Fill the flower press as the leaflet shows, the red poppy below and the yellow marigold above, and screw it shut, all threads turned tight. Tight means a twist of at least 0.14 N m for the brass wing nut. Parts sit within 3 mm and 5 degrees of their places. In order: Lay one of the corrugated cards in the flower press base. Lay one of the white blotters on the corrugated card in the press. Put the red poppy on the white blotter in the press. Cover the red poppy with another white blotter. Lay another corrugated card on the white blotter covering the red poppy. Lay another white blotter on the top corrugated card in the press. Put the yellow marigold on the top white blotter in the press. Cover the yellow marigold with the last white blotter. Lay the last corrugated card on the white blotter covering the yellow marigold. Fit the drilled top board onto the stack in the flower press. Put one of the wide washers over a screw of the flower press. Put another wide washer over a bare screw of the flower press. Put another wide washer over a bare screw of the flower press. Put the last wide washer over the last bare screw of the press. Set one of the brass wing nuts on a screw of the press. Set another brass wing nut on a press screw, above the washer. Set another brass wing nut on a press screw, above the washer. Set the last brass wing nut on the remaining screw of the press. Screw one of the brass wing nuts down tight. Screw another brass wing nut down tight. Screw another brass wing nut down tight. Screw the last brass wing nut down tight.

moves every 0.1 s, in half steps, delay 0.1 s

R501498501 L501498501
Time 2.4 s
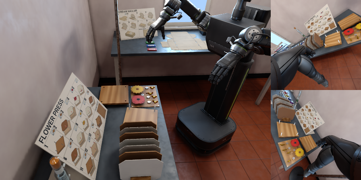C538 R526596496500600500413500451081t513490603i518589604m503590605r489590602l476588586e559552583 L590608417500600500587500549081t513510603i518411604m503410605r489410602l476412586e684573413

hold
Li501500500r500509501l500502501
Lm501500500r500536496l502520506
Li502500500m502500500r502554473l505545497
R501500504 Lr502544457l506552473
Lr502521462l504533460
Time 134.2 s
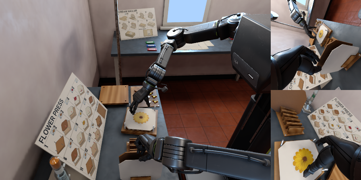C538 R503656415500600499415500447081t513489603i520589604m506589605r492534556l482533550e555593494 L501634334450587497506500400012t512473604i520449605m505448605r492466555l482467550e588569287

L505538503
L503522503t500495500i500504500m500505500
Lt500495500i500504500m500505500
Lt500495500i500504500m500505500
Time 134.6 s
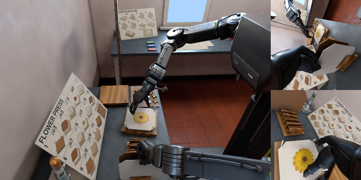C538 R503656415500600499415500447081t513489603i520589604m506589605r492534556l482533550e555593493 L502641334450587497506500400002t512468605i520453605m505453605r492466555l482467550e587572288

Lt501500500i500505500m500500499
Lt501492497i499502499m500503498
Lt502483493i498505497m499506496r500500497l500500498
R501498504 L501498501t503478489i498507495m499509495
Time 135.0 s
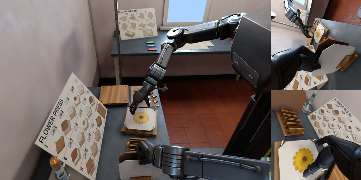C538 R503656415500600499415500447081t513489603i520589604m506589605r492534556l482533550e555593493 L502641334450587497506500400000t512467605i520456606m505455605r492466555l482467550e586573288

R502498520500498500500 L503488500t503480491i498509496l501500498
R500498543500496500500 L504472502m499510495r500500498l501499498
R501498577500494500500 L503448503r500500498
R499496605500494500500 L503424503r500500498l500500498e507466493
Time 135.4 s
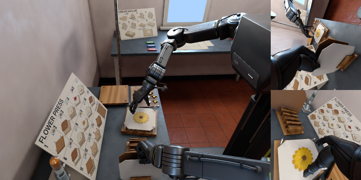C538 R503656417500600500416500446081t513489603i520589604m506589605r492534556l482533550e555593495 L502640334450587497505500400000t512464604i520455605m505455605r492466552l482467547e587572288

R498496625500492500500 L503398503e510458491
R499496632500490500500 L501380501r500500498l500500498e513452494
R499496635500490500500 L501368501e512450495
R497494636500490500500 L501362501500502500500
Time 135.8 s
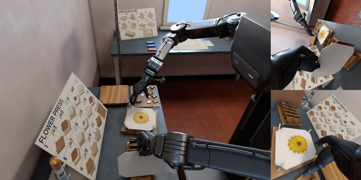C538 R502656434500600500418500442081t513489603i520589604m506589605r492534556l482533550e562588507 L502626334450586497505500400000t512465604i520455605m504456605r492466550l482466545e589566287

R497494636500492500500e550460563 L505366506499504501500r500499498l500499498
R497496636500492500500e548464554 L508378515496506504500
R497496636500492500500e548468548 L511404530492512509500
R499496635501490501500e544476541 L516436548486520515500
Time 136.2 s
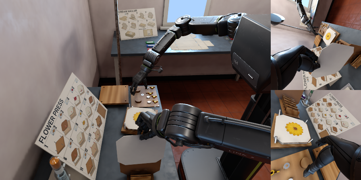C538 R502656455500600500422500438081t513489603i520589604m506589605r492534556l482533550e570582518 L502605335449586497504499400000t512465604i520455605m504456605r492465548l482465543e592559286

R499496635501490501500 L521478572479530521500t502481491r499499499
R498494630501490501500 L528512592473538530500
R497494612500492500500 L532538608468546533500
R499496586500494500500 L535554616467550538500e460494522
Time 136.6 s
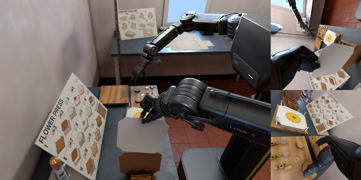C538 R501655477500600500425500434081t513489603i520589604m506589605r492534556l482533550e577579524 L504599344440580496491489401000t512465604i520455605m503456605r491464547l482465543e590556287

R500496554 L537562620465552539500
R501498528 L538566621464552540500
L538566621464554540500
L538566621464554540500
